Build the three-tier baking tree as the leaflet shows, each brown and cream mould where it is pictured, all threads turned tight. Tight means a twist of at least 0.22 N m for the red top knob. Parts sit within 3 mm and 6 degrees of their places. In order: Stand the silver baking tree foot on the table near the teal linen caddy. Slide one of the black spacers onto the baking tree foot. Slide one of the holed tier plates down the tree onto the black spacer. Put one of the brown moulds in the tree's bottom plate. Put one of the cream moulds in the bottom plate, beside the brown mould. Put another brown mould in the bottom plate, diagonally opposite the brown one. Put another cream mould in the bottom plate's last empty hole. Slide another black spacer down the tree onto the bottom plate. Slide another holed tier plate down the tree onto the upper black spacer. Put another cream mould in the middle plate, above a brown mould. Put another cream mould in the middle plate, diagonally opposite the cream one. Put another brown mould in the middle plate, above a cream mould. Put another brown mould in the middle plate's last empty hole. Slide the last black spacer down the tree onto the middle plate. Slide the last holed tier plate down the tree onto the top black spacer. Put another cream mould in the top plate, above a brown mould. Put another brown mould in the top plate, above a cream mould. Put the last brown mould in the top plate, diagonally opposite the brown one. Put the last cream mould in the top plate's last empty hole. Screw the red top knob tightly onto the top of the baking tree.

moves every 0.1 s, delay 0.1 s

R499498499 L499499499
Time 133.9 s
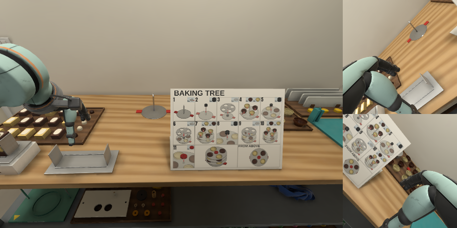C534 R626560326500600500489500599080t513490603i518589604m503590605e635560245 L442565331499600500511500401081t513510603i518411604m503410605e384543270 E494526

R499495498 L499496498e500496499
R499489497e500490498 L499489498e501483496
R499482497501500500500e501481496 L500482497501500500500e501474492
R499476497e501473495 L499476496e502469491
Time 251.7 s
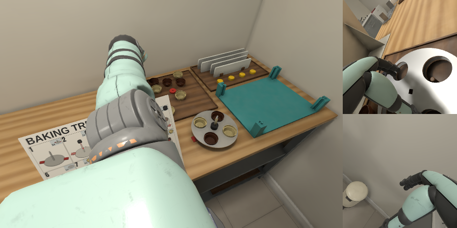C549 R645556145500600500592500539080t513490603i518589604m503590605e565548111 L445638401499600498541502591081t513509604i518412604m503412605e465557361 E567548

hold
L499504500
L498509500500501500500
L499511500
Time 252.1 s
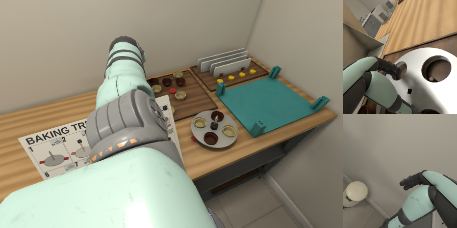C549 R645556145500600500592500539080t513490603i518589604m503590605e565548111 L445639401499600498541502591081t513509604i518412604m503412605e465558361 E567548

L500511500
L500506499
hold
hold
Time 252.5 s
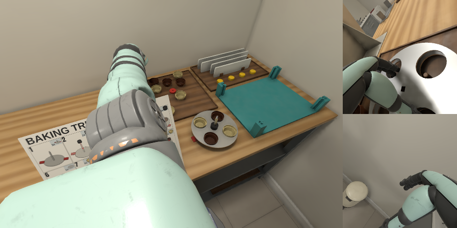C549 R645556145500600500592500539080t513490603i518589604m503590605e565548111 L445643401499600498542502591081t513509604i518412604m503412605e466563361 E567548

L499499500t500494501i500506501m500503500
Lt500492501i500508501m500505500
Lm500505500
L500498500t499500500i500501500m500505500
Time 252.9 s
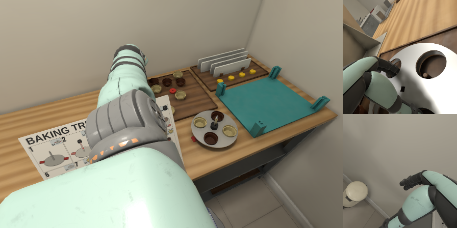C549 R645556145500600500592500539080t513490603i518589604m503590605e565548111 L445643401499600498542502591075t513504604i518417605m503416605e466564361 E567548

Lt500501500i500499500m500501500
Lt500492501i500505501m500501500
Lt501484501i500510501m500503500
Lt501480501i499513501m500505500
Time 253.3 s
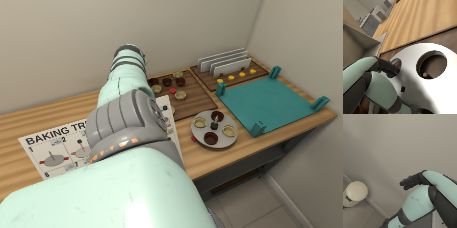C549 R645556145500600500592500539080t513490603i518589604m503590605e565548111 L445643401499600498542502591074t513504604i518418605m504417605e466564361 E567548

Lm500506500
Lt500482501i500513501m500508500
hold
hold
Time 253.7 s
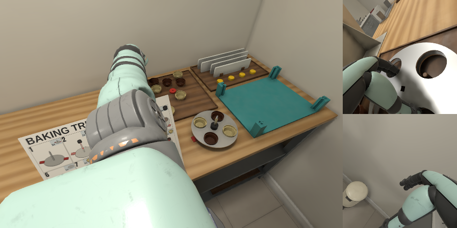C549 R645556145500600500592500539080t513490603i518589604m503590605e565548111 L445643401499600498542502591071t513502605i517419605m504417605e466564361 E567548

hold
hold
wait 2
L500495499t501481501i500512501m499506500
L500492499
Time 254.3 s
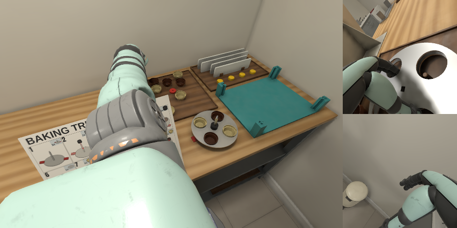C549 R645556145500600500592500539080t513490603i518589604m503590605e565548111 L445643401499600498542502591071t513503604i517419605m504418605e466564361 E567548

L500490499
L499489499
L499486499
L500482499
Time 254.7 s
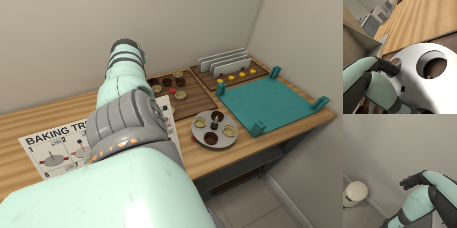C549 R645556145500600500592500539080t513490603i518589604m503590605e565548111 L445639401499600498542502591071t513502604i517419605m504418605e465559361 E567548

L505474498500502500500
L511466496500505499500
L523465491500510499500
L535469487500514500500
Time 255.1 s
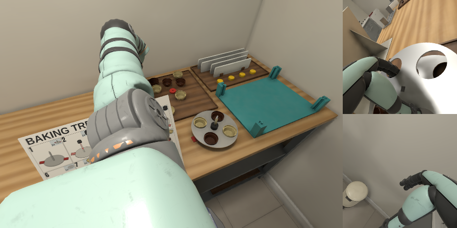C549 R645556145500600500592500539080t513490603i518589604m503590605e565548111 L449628400499600499547501588071t513502604i517419605m504418605e463547360 E567548

L541477486499517500500
L543484486499518500500
L543489486499518500500
L543491486499517500500
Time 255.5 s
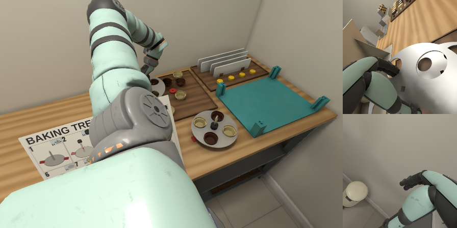C549 R645556145500600500592500539080t513490603i518589604m503590605e565548111 L467619395499600499568502573071t513502604i517419605m504418605e460534358 E567548

L542490486500517500500
L542490486500518499500
L542491485499518499500
L542491484499517500500
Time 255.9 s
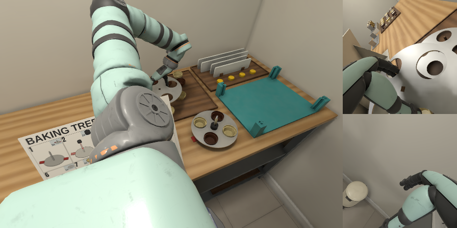C549 R645556145500600500592500539080t513490603i518589604m503590605e565548111 L486615389499600499586501552071t513502604i517419605m504418605e462533358 E567548

L541491484500517500500
L540493483500518500500
L539494481500518500500
L538494480500517499500i501512501m498506501
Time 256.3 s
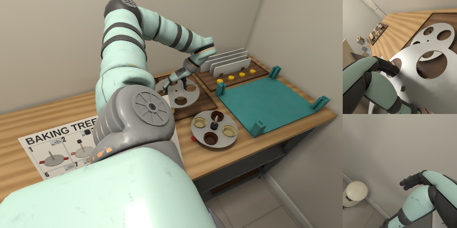C549 R645556145500600500592500539080t513490603i518589604m503590605e565548111 L504613381498600500596502526071t513502604i517419605m504418605e469535361 E567548

L537495478499517499500
L537496476499518500500e526502503
L536497474500518500500
L535498473500517500500
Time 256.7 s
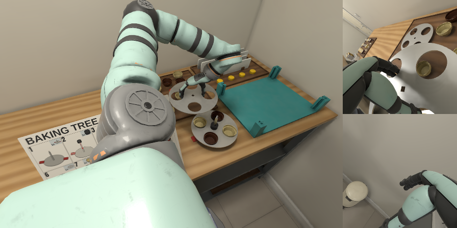C549 R645556145500600500592500539080t513490603i518589604m503590605e565547111 L521611372498600500600502499072t513502604i517419605m503418606e479537363 E567548

L534499473500517500500
L533501473500518499500
L530506475499516499500
L525510479499513500500
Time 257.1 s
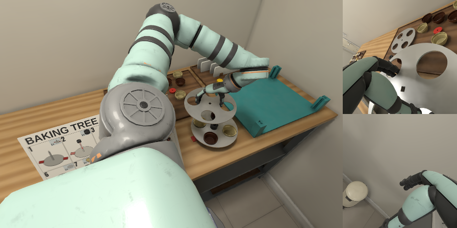C549 R645556145500600500592500539080t513490603i518589604m503590605e565547111 L536612360498600501596502472072t513502604i517419605m503418606e492539363 E567548

L515511487500508500500
L506510495500504499500
L501506499
hold
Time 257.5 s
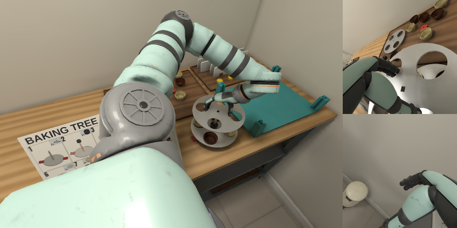C549 R645556145500600500592500539080t513490603i518589604m503590605e564547111 L543617355498600501593502462072t513502604i517419605m503418606e501543362 E567548

hold
Lt499481501i501512501m500506500
L499499500
L499502500501499500500
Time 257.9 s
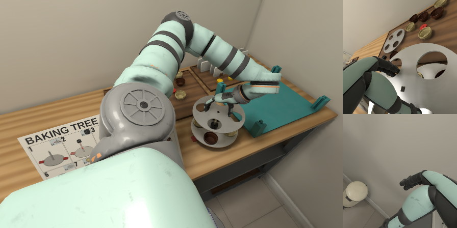C549 R645556145500600500592500539080t513490603i518589604m503590605e565547111 L543617355498600500593502462072t512502604i518419605m503418606e502544362 E567548

L499505500502499499500
L499507500
L498509500t502481501
L498511500
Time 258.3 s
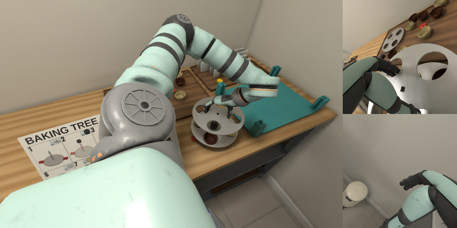C549 R645556145500600500592500539080t513490603i518589604m503590605e565547111 L543620355499600502593502463071t511502604i518419605m504418606e502545362 E567548

L499513500
L499519500
L499523500
L499519500
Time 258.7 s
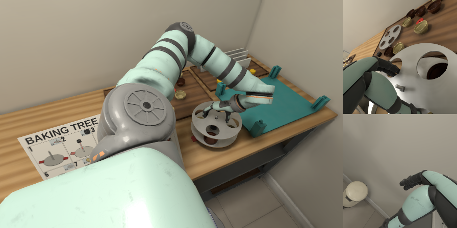C549 R645556145500600500592500539080t513490603i518589604m503590605e565547111 L543628355499600502593502463072t512503604i518419605m504418606e503550362 E567548

L499513500500500500500t501486501i501509501m499505500
Lt500495501i500503501m500502500
L498500500t500501500i500499500m500499500
Lt500501500i500499500m500499500
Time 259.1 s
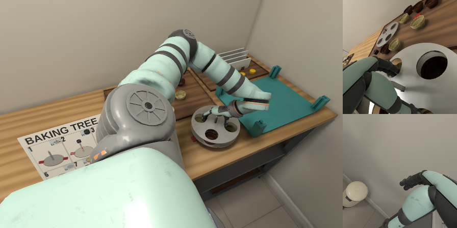C549 R645556145500600500592500539080t513490603i518589604m503590605e565547111 L543634355499600502593502463073t512504604i518419605m504417606e505554361 E567548

Lt500501500i500498500m500498500
Lt500502500i500498500m500497500
Lt500504499i500495499m500495500
Lm500497500
Lt500502500i500497500m500499500
hold
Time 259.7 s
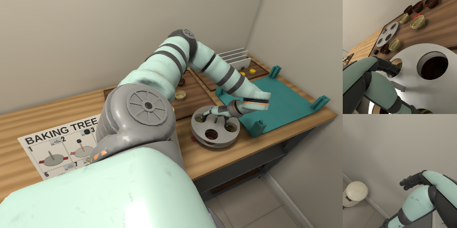C549 R645556145500600500592500539080t513490603i518589604m503590605e565547111 L543633355499600502593502463081t512509603i518413604m504412606e505554361 E567548

hold
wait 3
L499492500
L498483501t500495501i500504501m500502500
L494473508t500493501i500506501m500504500
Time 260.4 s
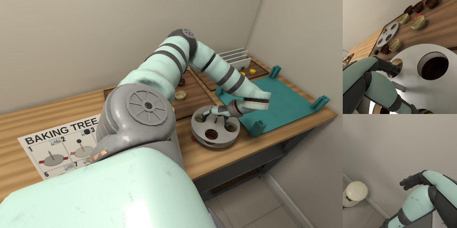C549 R645556145500600500592500539080t513490603i518589604m503590605e565547111 L543632355499600502593502463081t512509604i518412605m504412606e504553361 E567548

L489468517500499500500i500506500
L481479529500497500500t500496500i500504500m500504500
L473495541499497500500m500504500
L470507546499497500500t500501500m500499500
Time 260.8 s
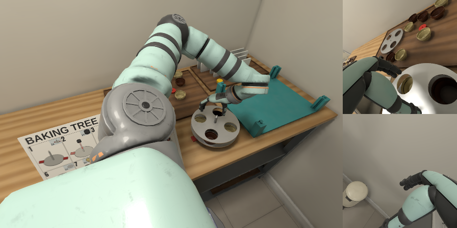C549 R645556145500600500592500539080t513490603i518589604m503590605e565547111 L538622363499600502594502465071t512502605i518419605m504416606e497545363 E567548

L471513546500497500500t500496501i500504501m500501500
L471515546500497500500t500500499i500501500m500502500
L471515545500497499500t500496500i500501500m500501500
L471515544500497499500t500491500i500505500m500503500
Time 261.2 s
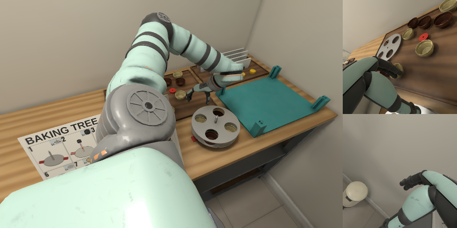C549 R645556145500600500592500539080t513490603i518589604m503590605e565547111 L526627383499600500595501470067t513499605i518422606m504418606e488545364 E567548

L471514544501497500500t500502500i500499500m500501500
L473513542501497500500
L476512537500498499500i500496499
L482509527501499499500
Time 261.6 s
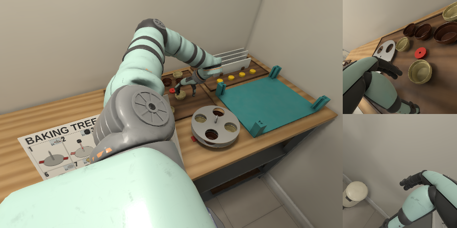C549 R645556145500600500592500539080t513490603i518589604m503590605e565547111 L513634402499600500597501475065t512499605i518422606m504420606e484549364 E567548

L489506516
L495502507501500500500
hold
hold
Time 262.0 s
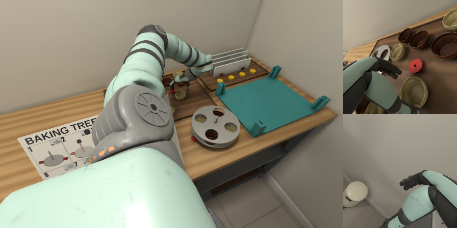C549 R645556145500600500592500539080t513490603i518589604m503590605e565547111 L508637410500600500597500476068t512501605i518420605m504420606e485552364 E567548

hold
L499505500
L499510501t500498500i500504501m500502500
L499512501t500496500i500506501m500504500
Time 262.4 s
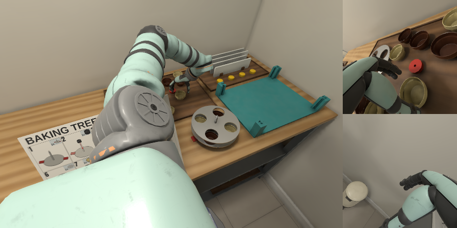C549 R645556145500600500592500539080t513490603i518589604m503590605e565547111 L508638410500600500597500476068t512501605i518420605m504420606e485552364 E567548

L499511500t500496500i500505500m500504500
L499506499t500496500m500505500
Lt500496500i500503500m500505500
Lt500496500i500505500m500505500
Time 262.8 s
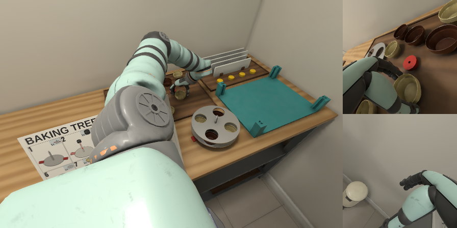C549 R645556145500600500592500539080t513490603i518589604m503590605e565547111 L508643411500600500597500475059t513497605i518426605m504424606e486556363 E567548

Lt500496500m500505500
Lt500501500i500499500m500505500
Lt500498500i500501500m500500499
Lt500493500i500504500m500500499
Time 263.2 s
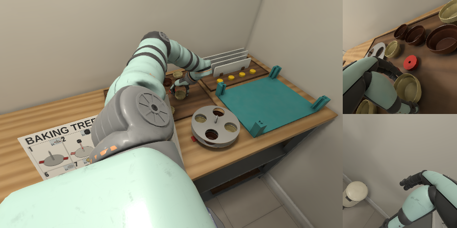C549 R645556145500600500592500539080t513490603i518589604m503590605e565547111 L508643411500600500597500475054t513495605i518429605m504429606e486556364 E567548

Lt500491500
L500498500m500503500
L500492500i500505500
L500485498
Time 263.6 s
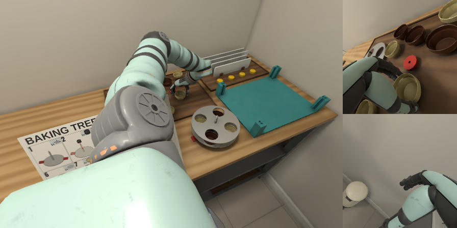C549 R645556145500600500592500539080t513490603i518589604m503590605e565547111 L508642411500600500597500475053t513494605i518429606m504428605e486556364 E567548

L503474495
L508466490500502500500
L518467479499505500500
L528473470499507500500
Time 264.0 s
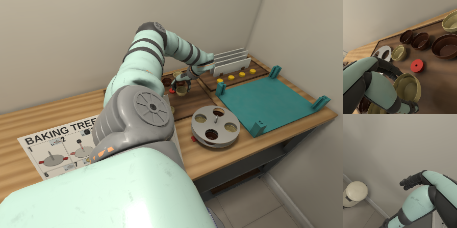C549 R645556145500600500592500539080t513490603i518589604m503590605e565547111 L510632408500600501597500474052t513494605i518429606m504429605e484548364 E567548

L533481466500508500500
L535487464500508500500
L536489463499508500500
L536490463499509500500
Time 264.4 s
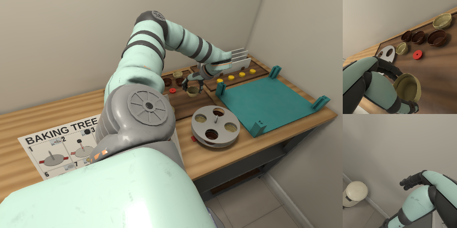C549 R645556145500600500592500539080t513490603i518589604m503590605e565547111 L524624395500600501593500463052t513494605i518429606m504429605e486543364 E567548

L535491463499509500500e522503498
L535492463500508500500e523505498
L532497466500507500500e527505496
L526504472499506500500e524508496
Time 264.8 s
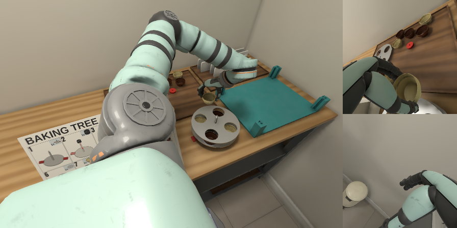C549 R645556145500600500592500539080t513490603i518589604m503590605e565547111 L540620378500600501587500451052t513494605i518429606m504429605e495543363 E567548

L517507482499504500500
L506511492500502500500
L501505498
hold
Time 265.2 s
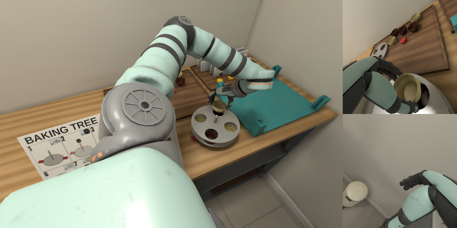C549 R645556145500600500592500539080t513490603i518589604m503590605e564547111 L548623370499600500584501446052t513494605i518429606m504429605e502547362 E567548

hold
hold
L499504500500500499500
L499511500501500498500
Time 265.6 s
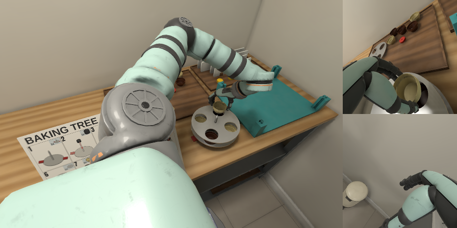C549 R645556145500600500592500539080t513490603i518589604m503590605e565547111 L548624370500600500584500446052t513494605i518429606m504429605e503547362 E567548

L499513501
L499511501t501495500i499503500m500502500
L499506500t500498500i500501500m500501500
Lt500501500i500499500m500499500
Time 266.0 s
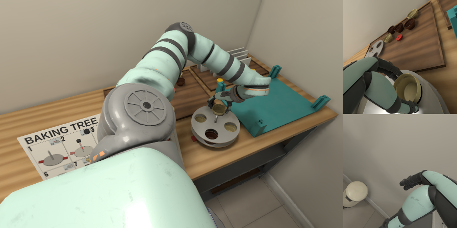C549 R645556145500600500592500539080t513490603i518589604m503590605e565547111 L548629370501600501584499445053t513494605i518429606m504429605e503550362 E567548

Lt500501500i500499500
Lt500502500i500498500m500498500
L499499500t500502500i500497500m500497500
Lt500503500i500497500m500496500
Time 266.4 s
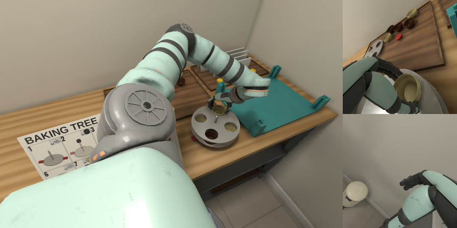C549 R645556145500600500592500539080t513490603i518589604m503590605e565547111 L548629370502600501584499446056t513496605i518427606m504427605e503551362 E567548

Lt500502500i500497500m500496500
hold
Li500498500m500499500
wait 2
L499493500
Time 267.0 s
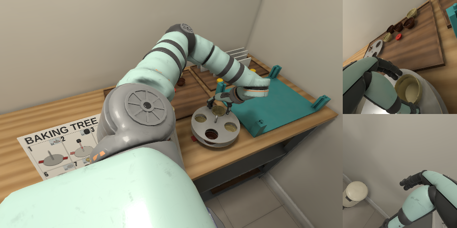C549 R645556145500600500592500539080t513490603i518589604m503590605e565547111 L549630370502600501584499446063t513498605i518423606m504423605e503551362 E567548

L497486501t500503500i500497500m500497500
L487480503500499500500
L475478507500498500500m500498500
L463483511500497501500
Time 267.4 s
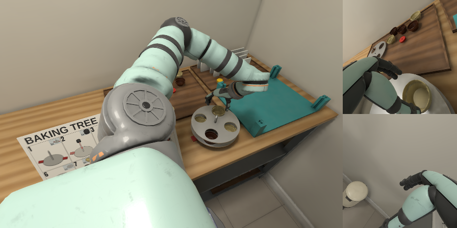C549 R645556145500600500592500539080t513490603i518589604m503590605e564547111 L545623371502600501584499446068t513501605i518420606m504421605e500547362 E567548

L454492513499496501500
L450497515499496501500
L449500515500495501500
L450502513500495501500
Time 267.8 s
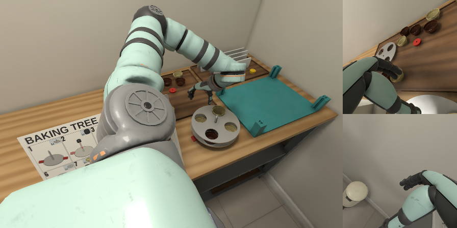C549 R645556145500600500592500539080t513490603i518589604m503590605e565547111 L525620377501600501587500451068t513501605i518420606m504420605e484541363 E567548

L452506512499496501500
L454514510499496500500
L457521507500496500500
L463525503500497501500
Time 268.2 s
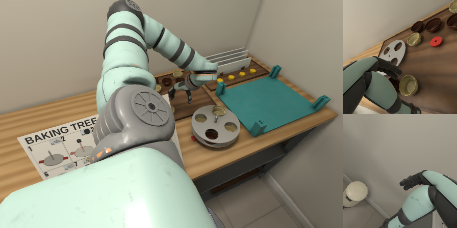C549 R645556145500600500592500539080t513490603i518589604m503590605e565547111 L505625381501600500590500457068t513501605i518420606m504420605e470537362 E567548

L470525501500498501500
L479519501500498500500
L488511500
L494504499
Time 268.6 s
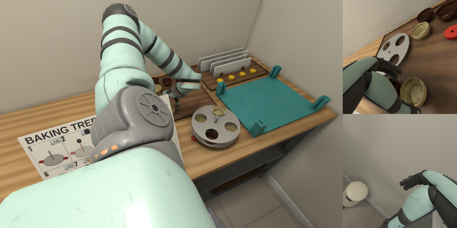C549 R645556145500600500592500539080t513490603i518589604m503590605e565547111 L493635382500600500592500460068t513501605i518420606m504420605e466538361 E567548

hold
hold
hold
L500505501
L500510502t500498500i500501500m500503500
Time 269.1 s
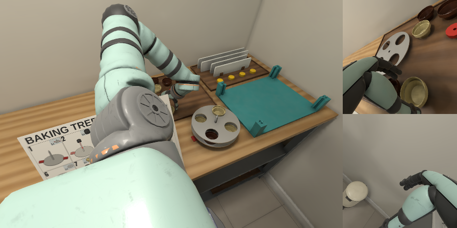C549 R645556145500600500592500539080t513490603i518589604m503590605e565547111 L493636382500600500592500460068t513501605i518420606m504420605e466538361 E567548

L499512501t500496500i500504500m500505500
L499511500t500496500
L499506500t500496500i500503500m500505500
Lt500496500i500504500m500505500
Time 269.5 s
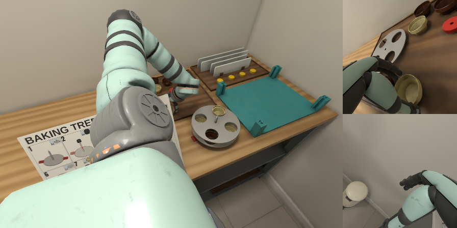C549 R645556145500600500592500539080t513490603i518589604m503590605e565547111 L493642382500600500592500460061t513498605i518423606m504425605e468542362 E567548

Lt500496500m500505500
Lt500496500i500504500m500505500
Lt500501500i500504500m500500499
Li500504500m500499500
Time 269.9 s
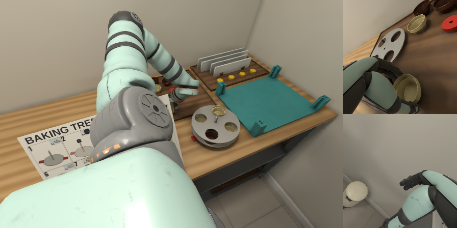C549 R645556145500600500592500539080t513490603i518589604m503590605e565547111 L493642382500600500592500460054t513495605i518427606m504429606e469542362 E567548

Li500504500
Lt500496500i499500500m500502500
L499497500t500491500i500502500m500503500
L499492500
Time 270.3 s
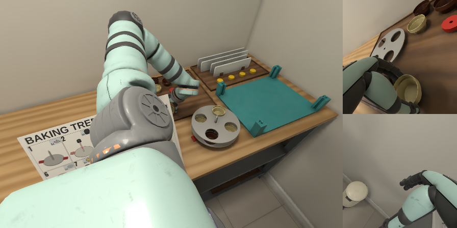C549 R645556145500600500592500539080t513490603i518589604m503590605e565547111 L493642382500600500592500460055t513497605i518430606m504428605e468542362 E567548

L500486499i500504500m500503500
L503474499
L508463499
L518459499500501500500
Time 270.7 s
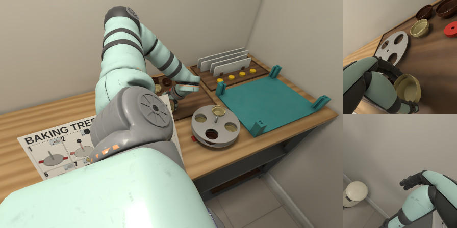C549 R645556145500600500592500539080t513490603i518589604m503590605e565547111 L493636382500600500592500460053t513494605i518429606m504429606e466538361 E567548

L528460497500502500500
L534470487499503500500
L537481477499503500500
L537489468500503500500
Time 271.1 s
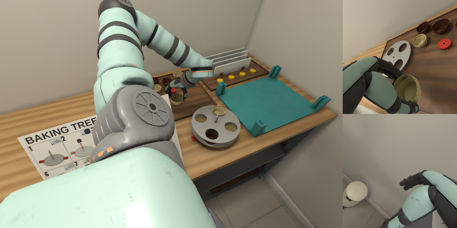C549 R645556145500600500592500539080t513490603i518589604m503590605e565547111 L505620380500600500590500457052t513494605i518429606m504429606e467534360 E567548

L534494462500504500500
L531497458500504500500
L529499457500503500500e535510504
L528500457499503500500
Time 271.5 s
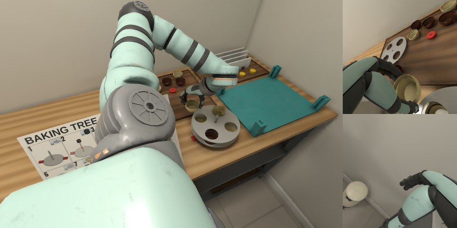C549 R645556145500600500592500539080t513490603i518589604m503590605e565547111 L520617364500600501588500452052t513494605i518429606m504429606e478539363 E567548

L527501458499504500500
L525506462499503500500
L521510468499502500500
L512512480
